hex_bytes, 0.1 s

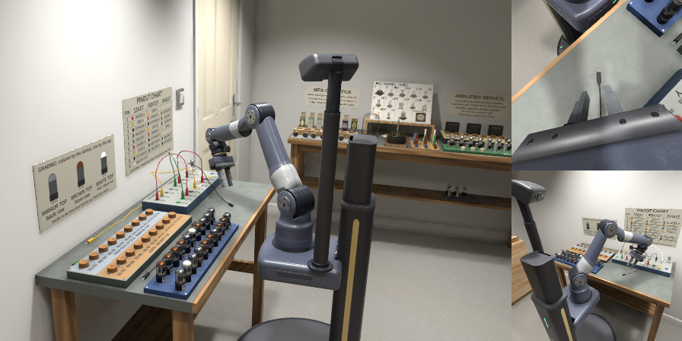R -105 680 1997, 27 86 -42, -69 -13 -72, 30. Base. Camera 767, 1 29 96, 100 -3 0

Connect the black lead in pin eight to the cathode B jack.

8158118968158938BAB91800800800
